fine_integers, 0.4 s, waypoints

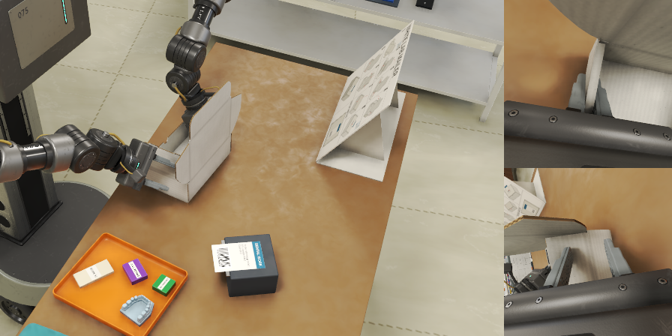R 555 -120 932, 54 55 -64, 0 -76 -65, 48. L 560 130 849, 52 -3 -85, -5 -100 0, 9. Base. Camera 1129 -1028 2067, -25 65 -71, 90 43 7
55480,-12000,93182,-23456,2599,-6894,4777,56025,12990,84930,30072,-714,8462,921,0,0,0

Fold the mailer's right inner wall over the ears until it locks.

55317,-8196,91682,-25539,1993,-7640,5202,56065,12995,84927,30066,-744,8545,0,-1,0,-1
